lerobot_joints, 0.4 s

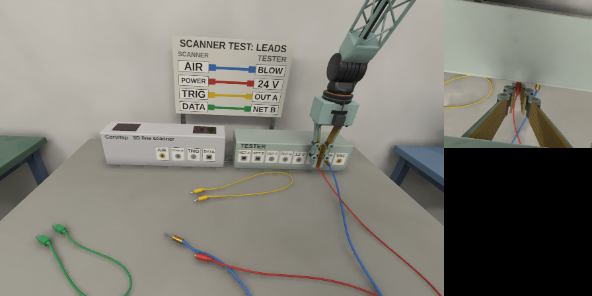R joints 92 46 104 0 30 -2, 6 -774 70, 0 0 -100, -100 0 0, 12. Torso joints 145. Camera 411 -67 507, -5 -87 -49, -100 3 5
{"j1.pos": 91.9, "j2.pos": 46.1, "j3.pos": 103.6, "j4.pos": 0.4, "j5.pos": 30.4, "j6.pos": -2.2, "grip.pos": 7, "t1.pos": 144.9}

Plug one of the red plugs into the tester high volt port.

{"j1.pos": 91.8, "j2.pos": 46.6, "j3.pos": 102.2, "j4.pos": 0.4, "j5.pos": 31.3, "j6.pos": -2.2, "grip.pos": 0, "t1.pos": 144.9}
